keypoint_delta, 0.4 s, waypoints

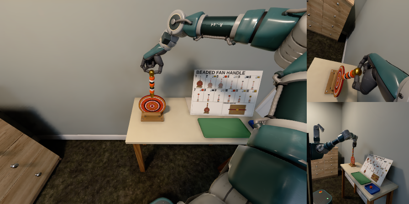R -7 241 474, 1 100 -2, -93 2 37, 10, tips 17 29 107, 18 64 108, 7 44 64, -10 41 57, -22 41 52. Base. Head -25 42. Camera 556, 0 67 74, 100 0 0

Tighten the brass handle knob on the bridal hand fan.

R501502498486500500514499505t502508496i501490496m500501499r499501499l500501499 B500500500 E501500
